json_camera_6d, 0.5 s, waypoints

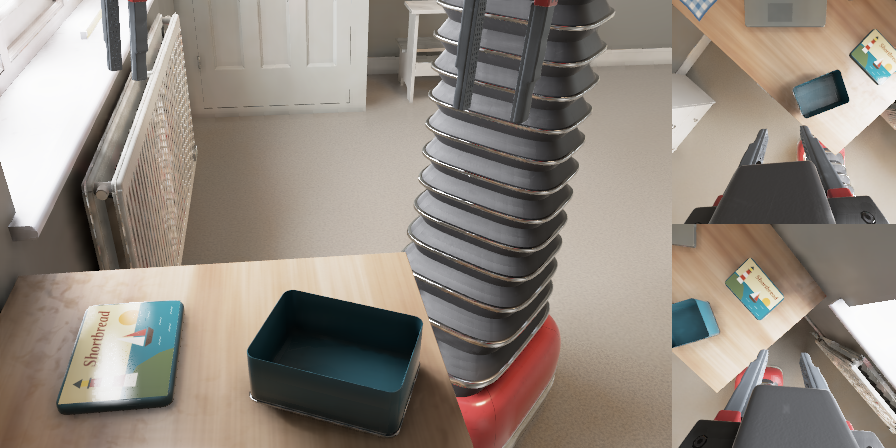R -273 -206 852, -9 88 46, -76 -36 54, 43. L 139 -109 584, -6 90 43, -81 -30 50, 43. Camera 622, 0 -84 -54
{"right": {"position": [-0.273, -0.206, 0.852], "rotation": [-0.641, 0.300, -0.706, -0.762, -0.359, 0.539], "gripper": 0.043}, "left": {"position": [0.139, -0.109, 0.584], "rotation": [-0.578, 0.321, -0.750, -0.814, -0.298, 0.499], "gripper": 0.043}}

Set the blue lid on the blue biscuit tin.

{"right": {"position": [-0.305, -0.187, 0.835], "rotation": [-0.637, 0.117, -0.762, -0.737, -0.381, 0.558], "gripper": 0.015}, "left": {"position": [0.056, -0.093, 0.594], "rotation": [-0.530, 0.180, -0.829, -0.833, -0.293, 0.469], "gripper": 0.015}}
